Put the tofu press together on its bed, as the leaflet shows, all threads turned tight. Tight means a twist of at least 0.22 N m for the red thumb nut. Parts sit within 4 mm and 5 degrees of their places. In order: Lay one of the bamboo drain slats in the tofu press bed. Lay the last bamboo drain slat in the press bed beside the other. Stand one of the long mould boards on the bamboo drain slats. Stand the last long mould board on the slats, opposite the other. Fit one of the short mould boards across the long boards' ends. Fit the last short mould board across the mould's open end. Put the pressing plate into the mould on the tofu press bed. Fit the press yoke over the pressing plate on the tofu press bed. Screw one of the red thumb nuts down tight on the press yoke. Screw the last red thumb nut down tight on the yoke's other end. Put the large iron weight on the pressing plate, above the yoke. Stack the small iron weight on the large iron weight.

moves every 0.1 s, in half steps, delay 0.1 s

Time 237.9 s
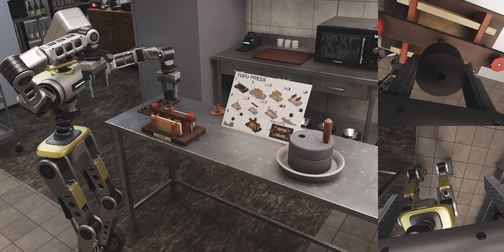C527 R405629591500600500472500404110e356588540 L468677687500600500583500445054e429637746

L500506500
L498506500
L498506500
L500508500
L500508500
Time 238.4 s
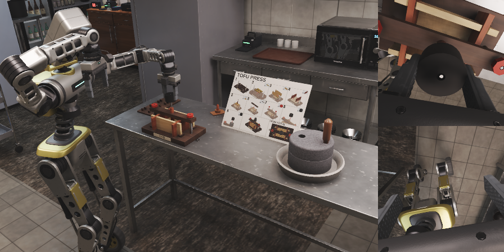C527 R405629591500600500472500404110e356588540 L468681687500600500583500445054e429638746

L500508500
L498506500
L498506500
L500506500
L500508500
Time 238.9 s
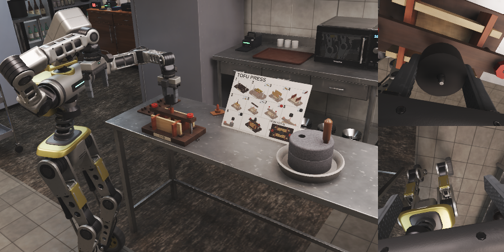C527 R405629591500600500472500404110e356588540 L468683687500600500583500445054e429639747

L500508500
L498508500
L498506500
L500506500
L500506500
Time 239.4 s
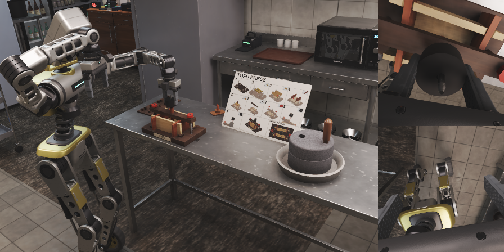C527 R405629591500600500472500404110e356588540 L468687687500600500583500445054e429640747

L500508500
L500508500
L500506500
L498502500
L498500500
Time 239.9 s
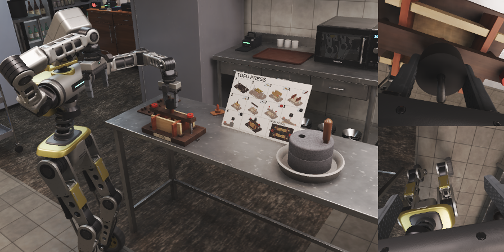C527 R405629591500600500472500404110e356588540 L468689687500600500583500445054e428641747

hold
hold
L500496500
hold
hold
hold
L500500500500500500516
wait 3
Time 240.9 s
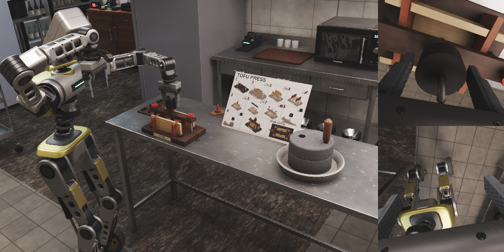C527 R405629591500600500472500404110e356588540 L468689687500600500583500445070e428641747

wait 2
L500498500
L500480500
L500458500
L500438500
L500428502
L498428520
